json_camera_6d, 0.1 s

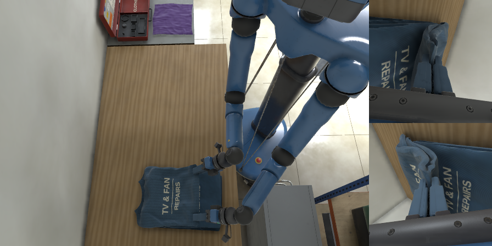R 57 224 1384, -69 38 62, 72 29 63, 7. L 53 416 1304, -83 21 52, -56 -33 -75, 7. Base. Camera 1499, -3 -39 -92
{"right": {"position": [0.057, 0.224, 1.384], "rotation": [-0.066, -0.878, 0.474, 0.722, 0.285, 0.630], "gripper": 0.007}, "left": {"position": [0.053, 0.416, 1.304], "rotation": [-0.017, 0.919, -0.394, -0.564, -0.334, -0.755], "gripper": 0.007}, "base": [0.000, 0.000, 0.000]}

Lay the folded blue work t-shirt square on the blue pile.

{"right": {"position": [0.065, 0.226, 1.388], "rotation": [-0.068, -0.877, 0.477, 0.732, 0.281, 0.621], "gripper": 0.006}, "left": {"position": [0.062, 0.418, 1.308], "rotation": [-0.022, 0.920, -0.392, -0.569, -0.333, -0.751], "gripper": 0.006}, "base": [0.000, 0.000, 0.000]}
